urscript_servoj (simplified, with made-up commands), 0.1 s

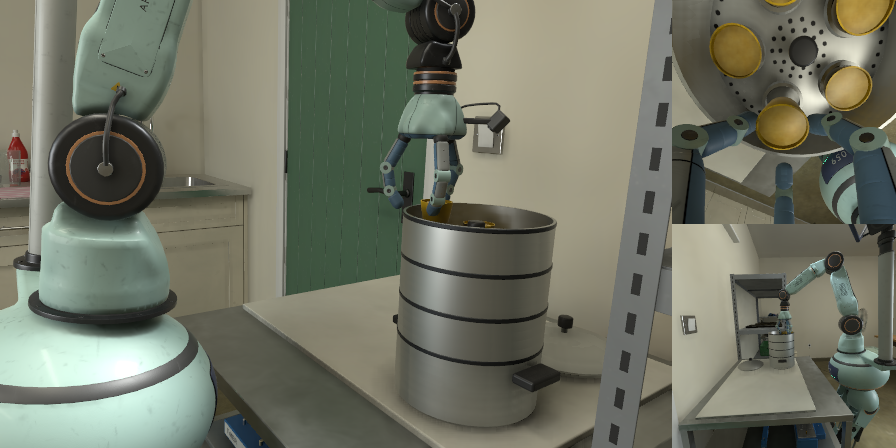R joints 16 5 113 2 57 156, 387 -109 285, 0 0 -100, -99 -13 0, 54, tips 0 -34 147, 25 16 148, -36 21 147. Torso joints 306. Base. Camera -121 -662 394, 53 83 -19, 85 -53 3
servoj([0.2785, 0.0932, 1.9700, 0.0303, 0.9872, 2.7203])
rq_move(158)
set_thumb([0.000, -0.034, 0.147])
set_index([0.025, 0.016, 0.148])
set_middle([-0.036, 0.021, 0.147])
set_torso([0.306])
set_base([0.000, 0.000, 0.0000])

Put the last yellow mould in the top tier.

servoj([0.2755, 0.1174, 1.9982, 0.0311, 0.9334, 2.7215])
rq_move(185)
set_thumb([0.000, -0.031, 0.146])
set_index([0.023, 0.013, 0.147])
